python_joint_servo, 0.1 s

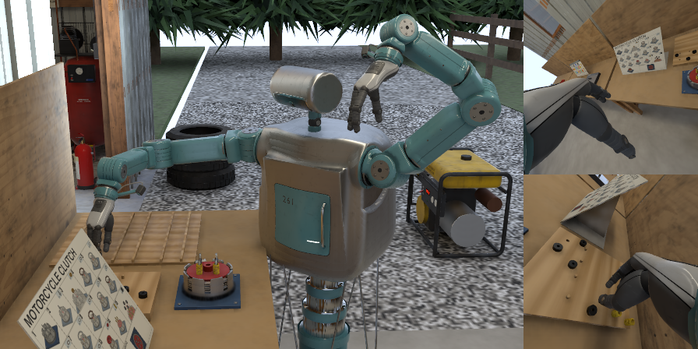R joints 88 56 -75 84 79 -59 8, 616 -318 112, 0 0 -100, 93 36 0, 8, tips 15 30 124, 15 64 126, 6 43 74. L joints 22 130 42 101 -53 93 -145, 325 306 496, 0 0 -100, -100 0 0, 96, tips 15 12 123, 21 -106 124, 4 -106 125. Torso joints 275. Base. Camera 1563 1000 776, -75 -60 -28, -63 78 0
right.servo_j([1.535, 0.970, -1.311, 1.473, 1.377, -1.021, 0.133])
right.gripper.move(0.008)
right.move_thumb(0.015, 0.030, 0.124)
right.move_index(0.015, 0.064, 0.126)
right.move_middle(0.006, 0.043, 0.074)
left.servo_j([0.383, 2.264, 0.732, 1.767, -0.917, 1.626, -2.534])
left.gripper.move(0.096)
left.move_thumb(0.015, 0.012, 0.123)
left.move_index(0.021, -0.106, 0.124)
left.move_middle(0.004, -0.106, 0.125)
torso.move(0.275)
base.move(0.000, 0.000, 0.000)

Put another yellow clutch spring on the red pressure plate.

right.servo_j([1.547, 0.935, -1.320, 1.253, 1.464, -0.994, -0.040])
right.gripper.move(0.009)
right.move_thumb(0.016, 0.030, 0.124)
right.move_index(0.015, 0.064, 0.125)
left.servo_j([0.384, 2.264, 0.733, 1.766, -0.916, 1.627, -2.535])
